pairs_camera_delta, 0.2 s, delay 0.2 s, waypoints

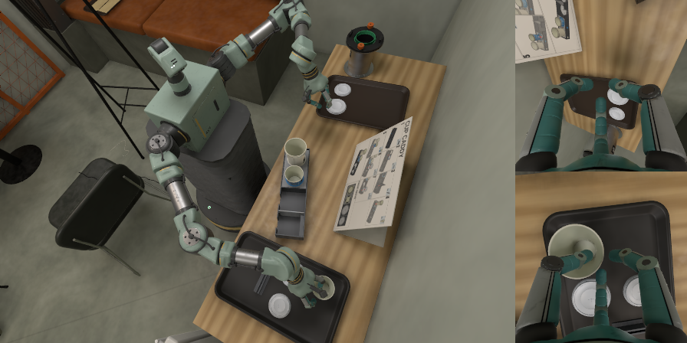R 191 419 944, 49 63 60, -82 56 7, 29, tips 0 -23 147, 19 11 146, -20 12 147. L 276 -281 1133, 49 54 68, -87 29 40, 28, tips 0 22 146, 19 -11 146, -19 -11 146. Base. Camera 1130, -15 -44 -89

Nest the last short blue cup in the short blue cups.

R: position x=+0 y=-1 z=+0 rotation rx=-0.3 ry=-0.3 rz=+0.2 grip=-12 thumb thumb_x=+0 thumb_y=+8 thumb_z=+0 index index_x=-6 index_y=-3 index_z=+0 middle middle_x=+6 middle_y=-4 middle_z=+0 | L: position x=+1 y=+0 z=+0 rotation rx=+0.2 ry=+0.4 rz=+0.5 grip=-1 thumb thumb_x=+0 thumb_y=+0 thumb_z=+0 index index_x=+0 index_y=+0 index_z=+0 middle middle_x=+0 middle_y=+0 middle_z=+0 | base forward=+0 left=+0 turn_left=+0.0
